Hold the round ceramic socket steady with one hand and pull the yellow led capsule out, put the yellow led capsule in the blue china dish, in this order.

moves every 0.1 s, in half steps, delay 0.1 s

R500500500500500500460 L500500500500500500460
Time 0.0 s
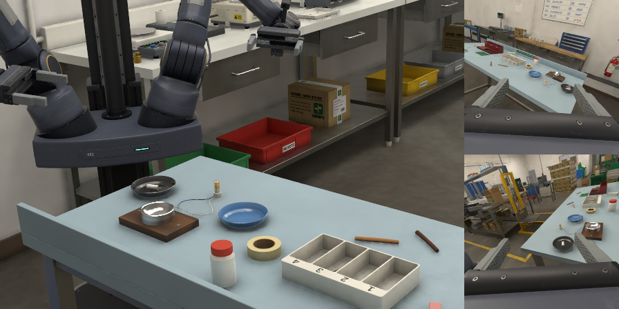C521 R396603642597515482480516403110e332537704 L522599699479507403403489521110e483546788

R510504498501502503460 L496504489501502498460
R526510492502506505460 L489514472504506497460
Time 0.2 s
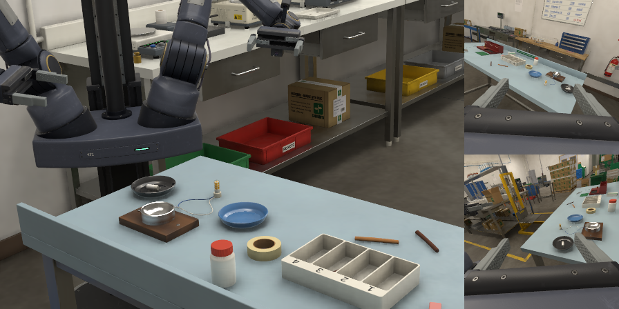C521 R397604642597515482480516403110e332537704 L522600699479507403403489521110e483546788

R549522481502510510500 L478528448504512495500
R572534470505514513500 L473542423508518493460
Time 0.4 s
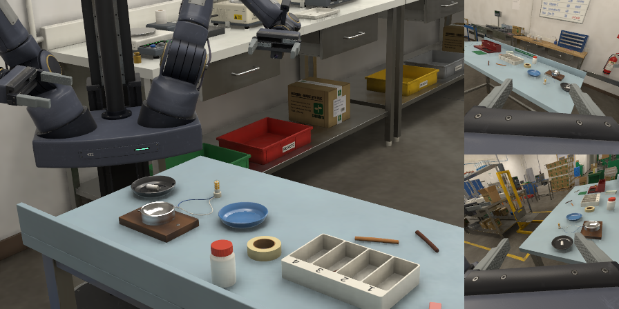C521 R400605641596517479477516404103e332537704 L520602695476509403403490523090e485546787

R586540464505518518460 L466548408509520491460
R591542463507520519460 L466550404510520489464
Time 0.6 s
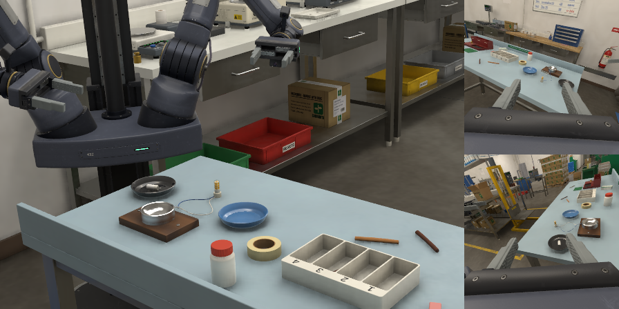C521 R409609637594523475471516406075e334537701 L517606686469512406405492530066e492546783

R590540465507520519463 L465552406510520489500
R590542465506522520500 L465552406510520489500
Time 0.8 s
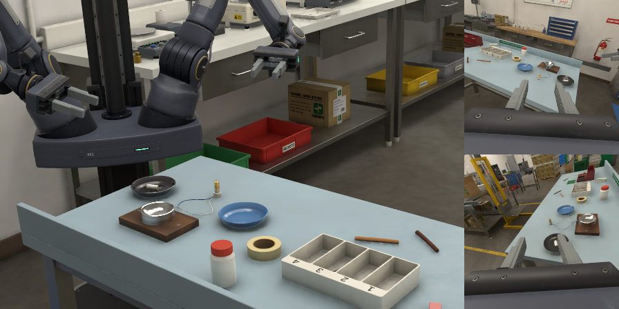C521 R418613634591529469464516408046e336538697 L514612676463516409407494537037e502548778

R592542464506522520500 L464552403510522489500
R592542466506520520500 L466552404511522490500
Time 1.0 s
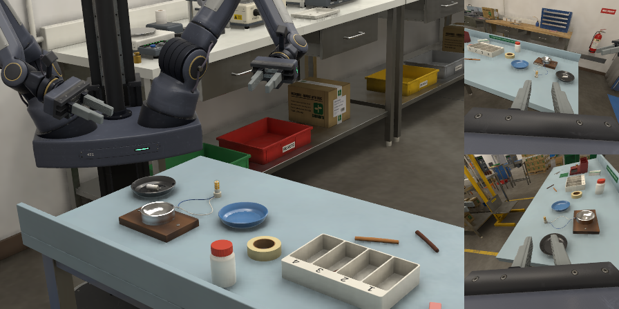C521 R428618630586536463456515412030e340539691 L510617665456520412410496544034e511552773

R592542466507520519500 L466552404511520490500
R590542465507520519500 L465552406510520489500
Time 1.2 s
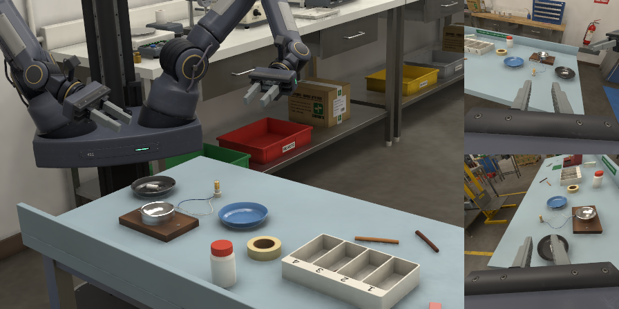C521 R438622626580543459449513415030e346540685 L507623655450525417414497551034e521558766

R590542465506520520500 L465552406510520487500
R587540466506520520500e661502515 L467552407510520487500
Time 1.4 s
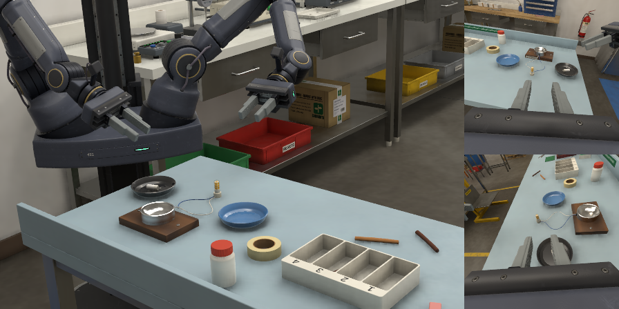C521 R447627622574550454442512419030e357541681 L503629645445530422418499558034e529564757

R587538466504522520500e671510533 L466550408510520489500
R592538466504522520500e668526538 L465552406511522490500e525552383
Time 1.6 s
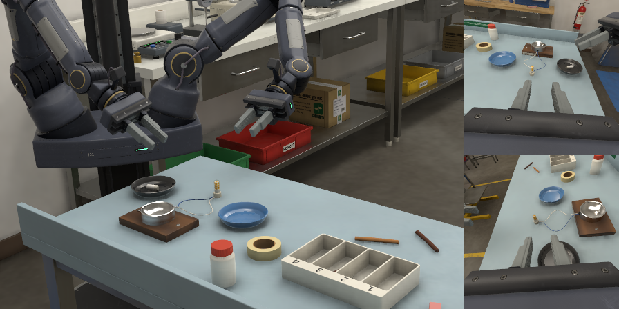C521 R457632619567556451436509424030e373541682 L500634635440535428423500564034e534568746

R587536466505520518500e644540533 L466550408511520490500e518562393
R584534467503520517500 L468548409510520489500e512568397
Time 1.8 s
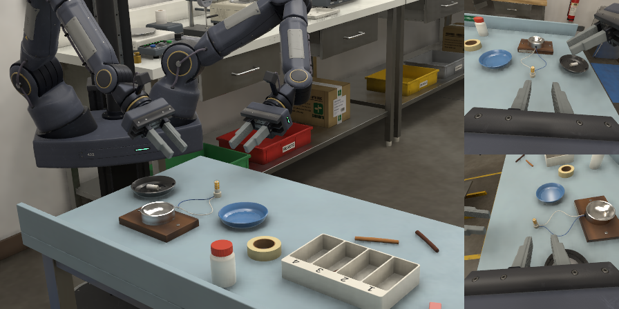C521 R467636615559562448430506429030e390543685 L496640625436540435429500570034e537574733

R569528471502518514500 L472540424507516490500e502560412
R552520480502512510500 L478532443506512492500e498548435
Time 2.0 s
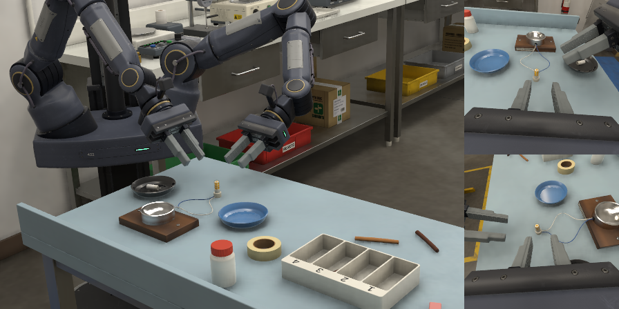C521 R475640612551566445425503434030e403548688 L493645615432544441434500575034e538581722

R528510489501508507500e525526490 L486518469
L494504488501502498500
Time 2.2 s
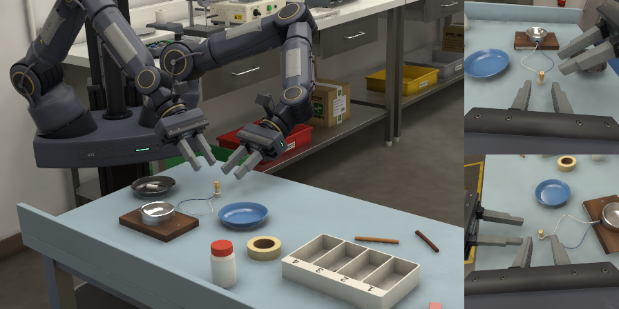C521 R480642610547568444423501436030e409553688 L491648610431547444437500578034e538586715

hold
hold
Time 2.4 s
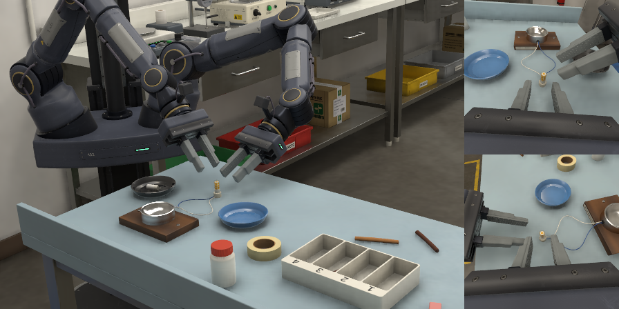C521 R481642610545569443422500437030e410554687 L491648609431547445437500578034e538588713

hold
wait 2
R497496501 L496496503
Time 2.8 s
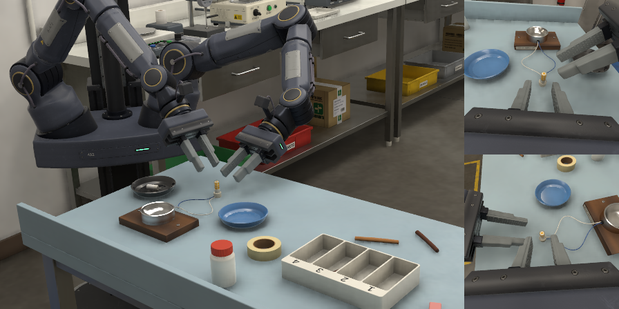C521 R481642610546568443422500437030e410554687 L491648609431547445437500578034e538588713

hold
hold
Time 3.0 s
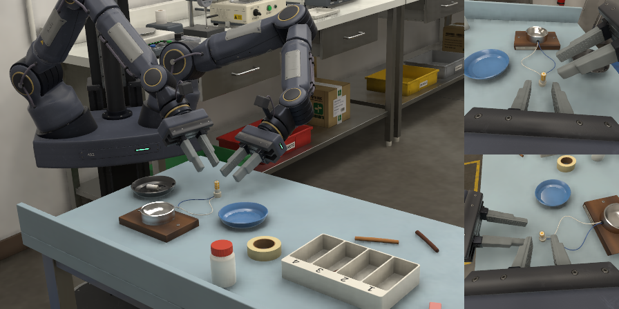C521 R481642610546568443422500437030e410554687 L491648609431547445437500578034e538588713

hold
R500500500500500500488 L488506497e503514495
R503502495 L478514490e505530489
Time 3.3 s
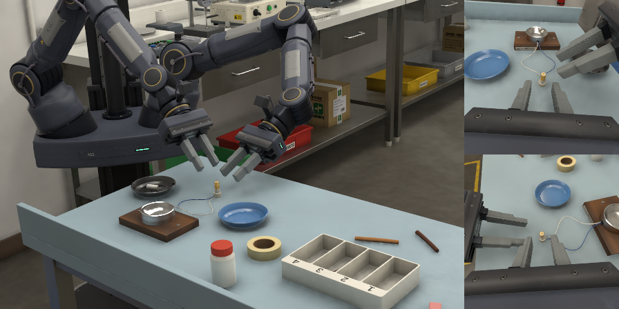C521 R481642610546568443422500437030e410554687 L491648609431547445437500578034e538587713

R508506488 L472520484e505540485
R510506485 L473520483e503538484
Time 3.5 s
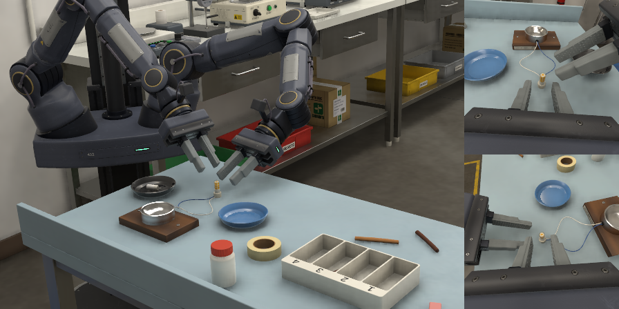C521 R481643609546568443422500437022e410554686 L489650608431547445437500578034e538590712

R512506484 L477518487e502532486
R511506485e500518473 L482512491e501524489
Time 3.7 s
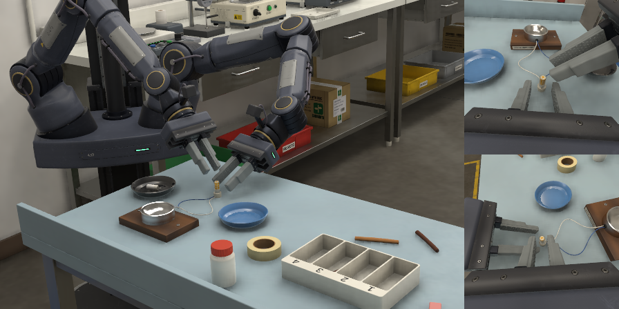C521 R483643607545568443422500437018e410556685 L486652606431547445437500578034e538594710

R510506489e498516477 L487510494e502520492
R504502491e498512486 L489506495e501518494
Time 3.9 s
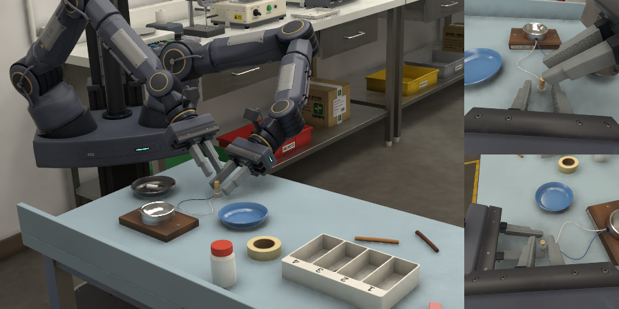C521 R485644605546568443422500437018e410558682 L485654605431547445437500578034e539597709

R501500498 L492504498
hold
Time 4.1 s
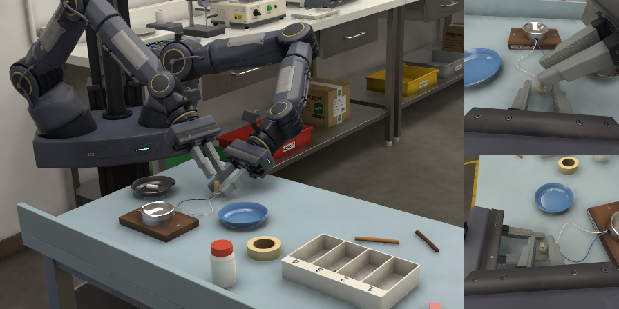C521 R485645604546568443422500437018e410559681 L484655604431547445437500578034e539598709

hold
L499498502500500500466
hold
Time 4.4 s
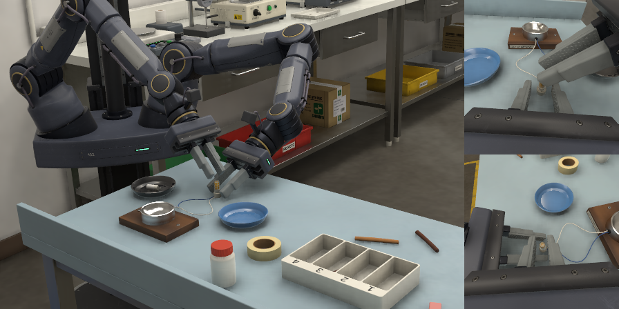C521 R485645605546568443422500437018e410559681 L484655604431547445437500578034e539599708

hold
hold
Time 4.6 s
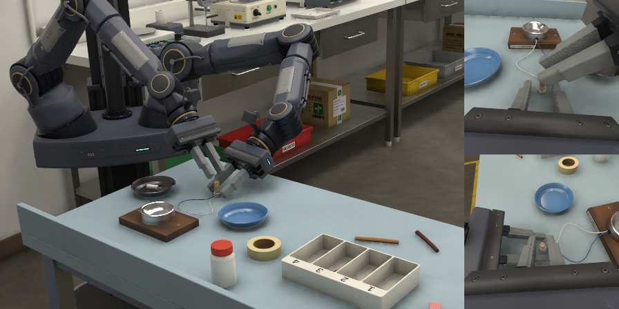C521 R485645605546568443422500437018e410559681 L484655604431547445437500578027e539599708

hold
hold
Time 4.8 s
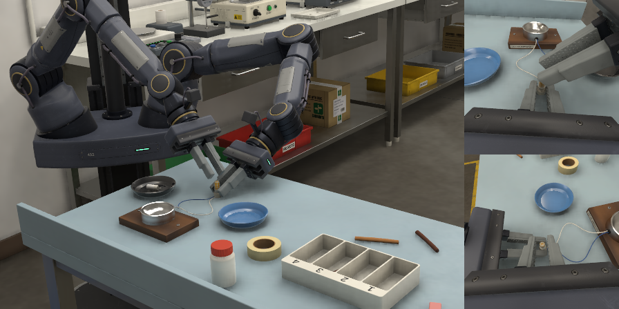C521 R485645605546568443422500437018e410559681 L484655604431547445437500578016e539599708

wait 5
R498498504
hold
hold
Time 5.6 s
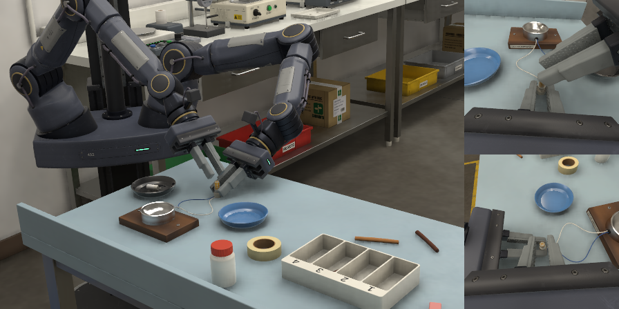C521 R485645605546568443422500437018e410559681 L484655604431547445437500578016e539599708

hold
R498506499501498498500
R500512496
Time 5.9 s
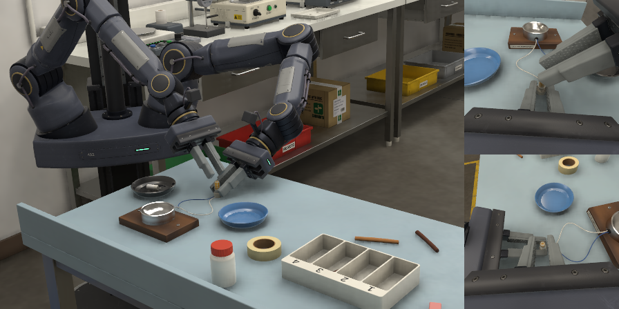C521 R485645605546568443422500437018e410559681 L484655604431547445437500578016e539599708

R500516496 L497498501
R504514497498500499500
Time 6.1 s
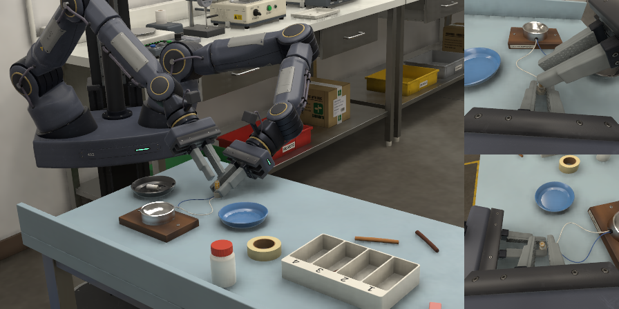C521 R485646604546568444423500437018e410560680 L484655604431547445437500578016e539599708

hold
R499502502
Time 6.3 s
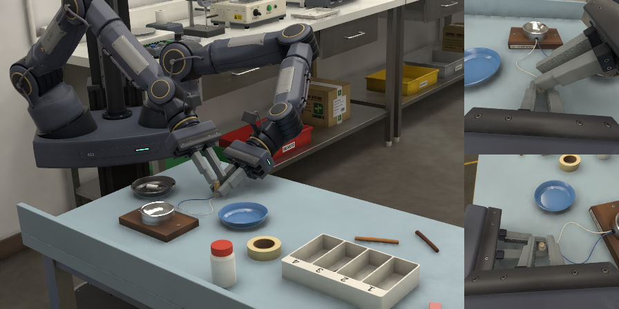C521 R486648604547568443423500437018e411561679 L484655604431547445437500578016e539599708

hold
R496498503500500500482
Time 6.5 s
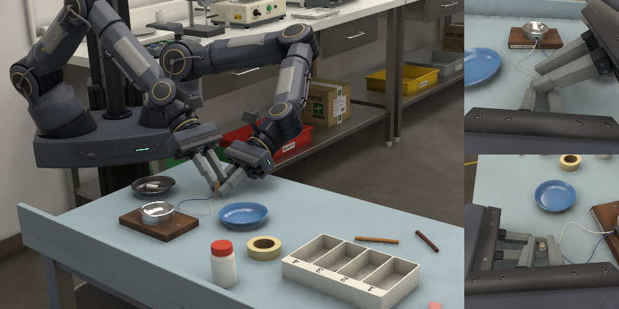C521 R486648604547568443423500437018e412562680 L484655604431547445437500578016e539599708

hold
hold
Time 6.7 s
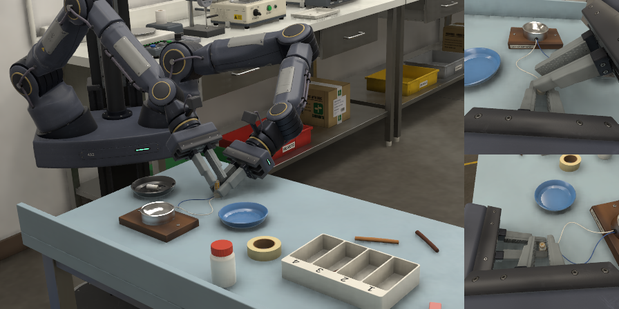C521 R486648604547568443423500437018e412561680 L484655604431547445437500578016e539599708

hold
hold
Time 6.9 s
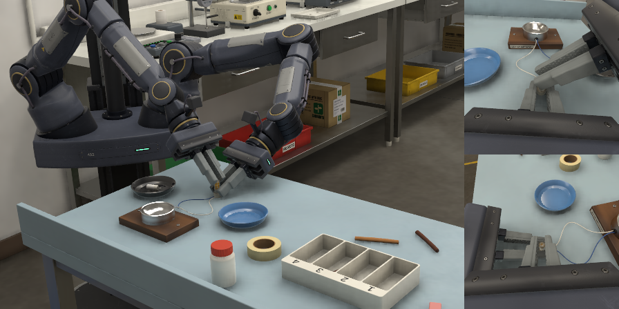C521 R486648604547568443423500437010e412561680 L484655604431547445437500578016e539599708

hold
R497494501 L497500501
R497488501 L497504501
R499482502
